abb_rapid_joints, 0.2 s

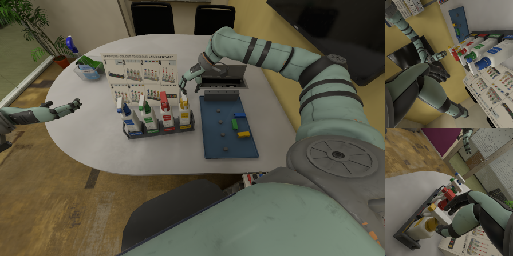R joints 66 71 -56 100 129 -70 -19, 490 -205 281, 2 0 -100, 26 96 1, 33, tips 13 17 104, 20 62 105, 5 62 105. L joints 31 71 -21 110 132 -41 -113, 520 217 340, 87 -35 -35, 38 93 0, 73, tips 13 3 104, 18 -82 105, 3 -82 105. Torso joints 284. Base. Head -24 53. Camera 103 -30 649, 49 -24 -84, -40 -92 3
T_ROB_R: MoveAbsJ [66.2,71.1,-55.9,100.2,128.6,-69.9,-18.8], vmax, fine, tool0;
T_ROB_R: g_MoveTo 32.6;
T_ROB_R: Set_thumb [12.9,16.7,104.4];
T_ROB_R: Set_index [20.0,61.9,104.8];
T_ROB_R: Set_middle [5.1,61.8,104.8];
T_ROB_L: MoveAbsJ [31.0,71.1,-21.3,110.1,132.5,-41.5,-113.4], vmax, fine, tool0;
T_ROB_L: g_MoveTo 73.1;
T_ROB_L: Set_thumb [13.1,3.5,104.4];
T_ROB_L: Set_index [17.7,-82.1,105.1];
T_ROB_L: Set_middle [3.4,-82.4,105.1];
Set_torso [284.3];
Set_base [0.0,0.0,0.0];
Set_head [-23.7,52.6];

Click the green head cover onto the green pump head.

T_ROB_R: MoveAbsJ [57.1,76.3,-54.1,101.6,128.5,-65.8,-26.0], vmax, fine, tool0;
T_ROB_R: g_MoveTo 32.9;
T_ROB_R: Set_thumb [13.0,16.4,104.4];
T_ROB_R: Set_index [20.0,61.2,104.8];
T_ROB_R: Set_middle [5.1,61.9,104.7];
T_ROB_L: MoveAbsJ [31.1,71.1,-21.4,110.1,132.4,-41.5,-113.3], vmax, fine, tool0;
T_ROB_L: Set_thumb [13.1,3.4,104.4];
T_ROB_L: Set_index [17.7,-82.5,105.2];
T_ROB_L: Set_middle [3.2,-83.0,105.1];
Set_base [0.1,-0.1,0.0];
